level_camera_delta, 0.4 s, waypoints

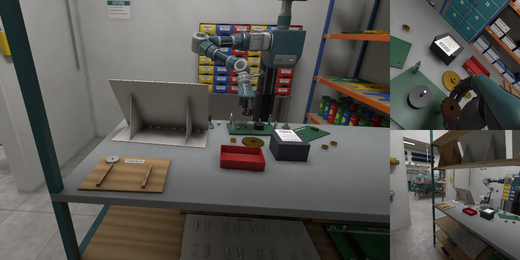R 266 354 1075, 0 100 0, 12 0 -99, 39, tips 15 17 124, 24 71 126, 6 71 125, -10 42 57, -22 42 51. Base. Camera 455, 1 39 92, 100 -2 0

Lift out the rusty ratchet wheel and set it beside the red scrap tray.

R498475497500500500486t501512498i499492498m500493498r499501499l500500500 B500500500
